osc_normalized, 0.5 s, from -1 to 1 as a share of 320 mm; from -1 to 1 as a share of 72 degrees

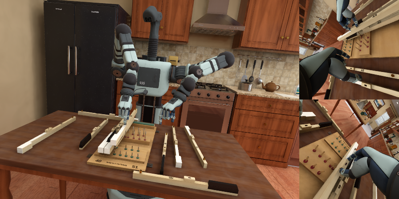R 510 -34 116, 1 2 -100, 100 4 1, 18, tips 13 18 104, 12 61 106, 6 36 58, -8 28 56. L 470 152 125, 0 0 -100, -70 71 0, 43, tips 12 -2 104, 13 -77 105, 6 -37 62, -9 -34 55. Base. Camera 1284 152 410, -97 -11 -23, -13 99 10

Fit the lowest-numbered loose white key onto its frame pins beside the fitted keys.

[0.002, 0.001, -0.040, 0.000, 0.000, 0.000, 0.91, 0.000, 0.000, 0.000, 0.000, 0.000, 0.000, 0.000, 0.000, 0.000, 0.000, 0.000, 0.000, 0.000, 0.000, 0.001, 0.000, 0.000, 0.000, -0.06, 0.000, 0.000, 0.000, 0.000, 0.000, 0.000, 0.000, 0.000, 0.000, 0.000, 0.000, 0.000, 0.000, 0.000, 0.000]
